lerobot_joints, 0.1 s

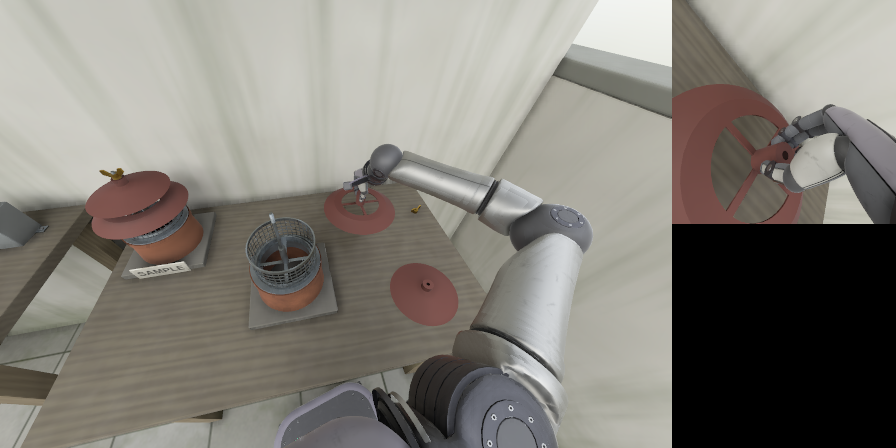R joints 111 69 70 99 -109 -60 46, 560 -303 142, 0 0 -100, 98 -17 0, 18, tips 13 24 104, 18 54 105, 4 56 106, -11 49 102. Torso joints 655. Base. Camera 123 -34 586, 61 -26 -75, -40 -92 0
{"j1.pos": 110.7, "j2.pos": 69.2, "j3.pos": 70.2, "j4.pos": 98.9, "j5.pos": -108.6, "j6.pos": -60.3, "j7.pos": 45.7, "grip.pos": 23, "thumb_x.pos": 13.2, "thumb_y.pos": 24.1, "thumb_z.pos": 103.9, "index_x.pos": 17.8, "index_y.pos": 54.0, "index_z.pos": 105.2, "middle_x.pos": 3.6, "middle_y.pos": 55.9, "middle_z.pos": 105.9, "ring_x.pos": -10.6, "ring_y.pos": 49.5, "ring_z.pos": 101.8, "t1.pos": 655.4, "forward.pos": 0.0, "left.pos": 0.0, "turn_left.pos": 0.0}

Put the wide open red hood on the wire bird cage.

{"j1.pos": 117.9, "j2.pos": 67.1, "j3.pos": 72.7, "j4.pos": 103.0, "j5.pos": -104.8, "j6.pos": -69.9, "j7.pos": 48.5, "grip.pos": 4, "thumb_x.pos": 15.4, "thumb_y.pos": 48.0, "thumb_z.pos": 94.4, "index_x.pos": 16.9, "index_y.pos": 39.0, "index_z.pos": 99.9, "middle_x.pos": 4.0, "middle_y.pos": 44.7, "middle_z.pos": 101.5, "ring_x.pos": -10.7, "ring_y.pos": 50.0, "ring_z.pos": 101.8, "t1.pos": 654.3, "forward.pos": -0.1, "left.pos": 0.3, "turn_left.pos": 0.0}
